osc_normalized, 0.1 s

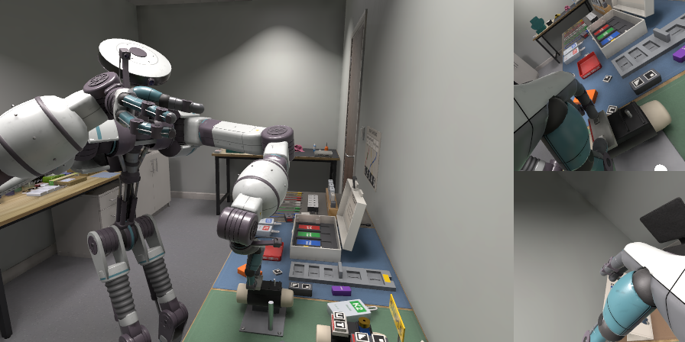R 668 -310 594, 87 46 -18, 44 -89 -13, 119, tips 21 -14 152, 30 130 154, 6 130 155. L 622 -27 98, -1 2 -100, 47 -88 -2, 22, tips 23 -28 134, 25 -86 135, 9 -56 80. Base. Camera 1140 -712 626, -58 78 -22, 80 60 0

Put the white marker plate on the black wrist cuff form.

[0.000, 0.000, 0.000, 0.000, 0.000, 0.000, -1.00, 0.000, 0.000, 0.000, 0.000, 0.000, 0.000, 0.000, 0.000, 0.000, 0.000, 0.000, -0.014, 0.000, 0.000, 0.000, 0.88, 0.000, -0.006, 0.000, 0.000, 0.000, 0.000, 0.000, 0.000, 0.000, 0.000, 0.000, 0.000]
